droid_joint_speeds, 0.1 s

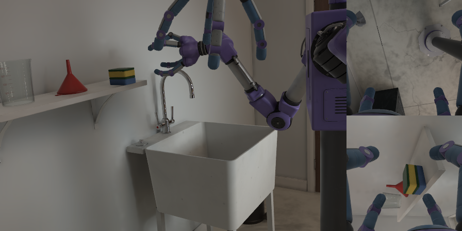R joints 23 23 130 36 -78 -109, 688 -305 757, 99 4 -10, -11 56 -82, 120, tips 0 -70 178, 70 0 179, 0 70 179, -70 0 179. L joints 44 112 128 -90 122 -78, 320 368 805, 22 -12 -97, 25 -95 17, 195, tips 0 110 179, 110 0 179, 0 -110 179, -110 0 179. Camera 158 1131 839, 31 -92 -22, -95 -30 -9

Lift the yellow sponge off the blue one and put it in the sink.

[0.55, -0.97, -0.28, -0.16, -1.02, 0.08, 0.39, 0.000, 0.000, 0.000, 0.000, 0.000, 0.000, 0.000, 0.000, 0.000, 0.000, 0.000, 0.000, 0.01, -0.07, -0.01, -0.08, 0.07, -0.02, 0.00, 0.000, 0.000, 0.000, 0.000, 0.000, 0.000, 0.000, 0.000, 0.000, 0.000, 0.000, 0.000]
